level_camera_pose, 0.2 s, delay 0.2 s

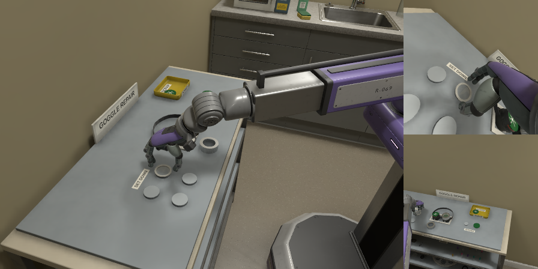R -78 582 628, 0 100 0, -96 0 28, 56, tips 15 12 122, 24 82 123, 6 83 123, -9 32 78, -18 32 70. Base. Camera 1467, 3 60 80, 100 -5 0
R481646407500600500404500528056t500500500i500500500m500500500r500500500l500500500 B500500500

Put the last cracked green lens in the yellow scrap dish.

R485637422500600500404500528056t500501500m500499499r500499498l501500500
